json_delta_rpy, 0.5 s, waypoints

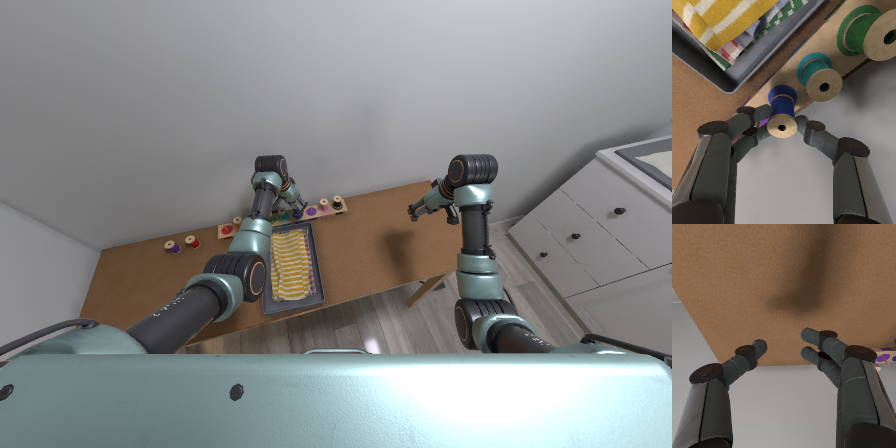R 543 -273 170, 24 8 -97, -29 96 1, 37, tips 0 -28 145, 12 27 147, -12 27 146. L 650 150 71, 20 -12 -97, 54 84 0, 21, tips 0 19 145, 12 -20 146, -12 -18 146. Base. Head 0 56. Camera 125 -1 732, 56 0 -83, 0 -100 0

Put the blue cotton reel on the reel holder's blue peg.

{"right": {"position": {"x": 0.0, "y": 0.3, "z": 0.1}, "thumb": {"thumb_x": 0.0, "thumb_y": -0.1, "thumb_z": 0.0}, "index": {"index_x": 0.0, "index_y": -0.1, "index_z": 0.1}, "middle": {"middle_x": 0.0, "middle_y": 0.1, "middle_z": -0.1}}, "left": {"position": {"x": -0.3, "y": 0.1, "z": -12.4}, "rotation": {"roll": -0.1, "pitch": -0.1, "yaw": 0.6}, "grip": 0.06, "thumb": {"thumb_x": 0.0, "thumb_y": -9.7, "thumb_z": -3.7}, "index": {"index_x": 0.0, "index_y": 8.9, "index_z": -2.8}, "middle": {"middle_x": 0.0, "middle_y": 7.0, "middle_z": -2.0}}, "base": {"forward": -0.1, "left": -0.1, "turn_left": 0.0}}
